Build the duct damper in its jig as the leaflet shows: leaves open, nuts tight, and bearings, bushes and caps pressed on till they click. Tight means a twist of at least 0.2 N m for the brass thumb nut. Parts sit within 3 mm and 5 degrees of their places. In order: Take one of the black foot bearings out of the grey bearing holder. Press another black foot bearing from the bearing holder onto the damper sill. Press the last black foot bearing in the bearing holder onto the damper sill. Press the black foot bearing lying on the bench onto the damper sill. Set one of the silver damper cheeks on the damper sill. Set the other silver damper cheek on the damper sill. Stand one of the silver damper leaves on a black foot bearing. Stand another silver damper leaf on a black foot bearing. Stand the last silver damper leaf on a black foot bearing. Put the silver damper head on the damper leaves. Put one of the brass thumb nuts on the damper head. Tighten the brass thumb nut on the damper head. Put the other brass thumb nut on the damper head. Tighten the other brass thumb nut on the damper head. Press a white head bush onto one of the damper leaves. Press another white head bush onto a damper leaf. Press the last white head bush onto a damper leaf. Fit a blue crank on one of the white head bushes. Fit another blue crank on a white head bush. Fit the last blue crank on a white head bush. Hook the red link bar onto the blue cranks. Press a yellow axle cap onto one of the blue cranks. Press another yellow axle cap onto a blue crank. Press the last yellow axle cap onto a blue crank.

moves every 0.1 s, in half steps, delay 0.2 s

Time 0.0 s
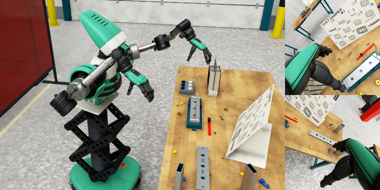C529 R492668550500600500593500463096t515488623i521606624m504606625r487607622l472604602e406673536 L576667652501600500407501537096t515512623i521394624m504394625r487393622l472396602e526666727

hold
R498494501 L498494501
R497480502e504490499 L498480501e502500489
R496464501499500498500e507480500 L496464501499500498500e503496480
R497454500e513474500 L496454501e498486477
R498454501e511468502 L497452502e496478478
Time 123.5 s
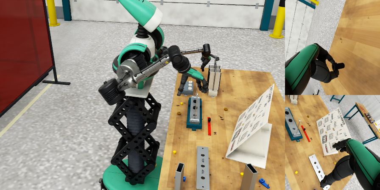C529 R550657541500600500590500543096t515488623i521606624m504606625r487607622l472604602e461657536 L614736793461589522447498415011t515472624i515436625m507455563r490458556l478458551e537699761

L505518506514484519500
L501520502508492511500
L500518500
hold
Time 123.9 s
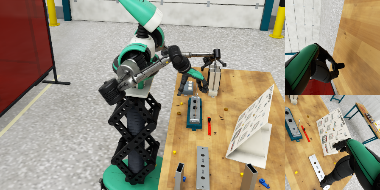C529 R550657541500600500590500543096t515488623i521606624m504606625r487607622l472604602e461657536 L614739795440576525462500408011t515472624i515436625m507455563r490458556l478458551e549696753

L500504500
hold
hold
hold
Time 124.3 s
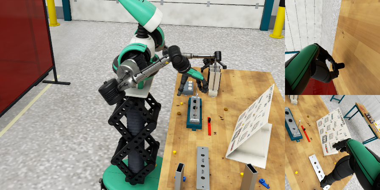C529 R550657541500600500590500543096t515488623i521606624m504606625r487607622l472604602e461657536 L615741795440576525462501407011t515472624i515436625m507455563r490458556l478458551e550696752

hold
L498502501
L498504501
L500506500
L502508499
L502508499
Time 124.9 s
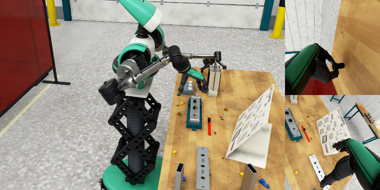C529 R550657541500600500590500543096t515488623i521606624m504606625r487607622l472604602e461657536 L614742795440576525462501407011t515472624i515436625m507455563r490458556l478458551e549696752

L500506500
L500506500
L498508501
L500508500
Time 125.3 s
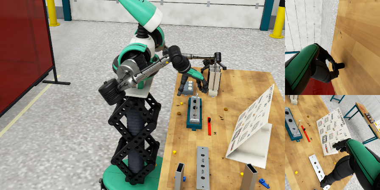C529 R550657541500600500590500543096t515488623i521606624m504606625r487607622l472604602e461657536 L615743795440576525462501407011t515472624i515436625m507455563r490458556l478458551e550697752

L500506500
L500498500
hold
hold
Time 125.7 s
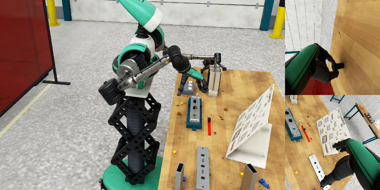C529 R550657541500600500590500543096t515488623i521606624m504606625r487607622l472604602e461657536 L615744795440576525462501407011t515471624i515436625m507455563r490458556l478458551e550697751

hold
hold
hold
L500500500t500492498i501509498r500499500
Lt500498499i500502499
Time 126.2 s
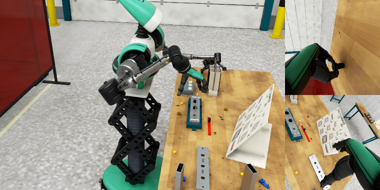C529 R550657541500600500590500543096t515488623i521606624m504606625r487607622l472604602e461657536 L615744795440576525462501407011t515472624i515436625m507455563r490458556l478458551e550697751

Lt500501500i500499500r500501500
Lt500501500i500499500r500501500
Lt500502500i500498500
Lt500502500i500498500
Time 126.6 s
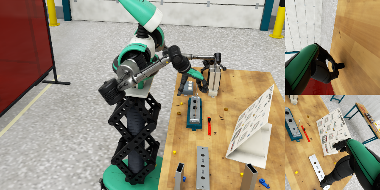C529 R550657541500600500590500543096t515488623i521606624m504606625r487607622l472604602e461657536 L615744795440576525462501407013t514473624i515435626m507455563r490458556l478458551e550697751

Lt500506500i500494500m500500502r500500502l500501501
Lt501504500i500494500m500501506l500502504
Lm500502507r500501506l501503504
Lm499501507r500501504l501501505
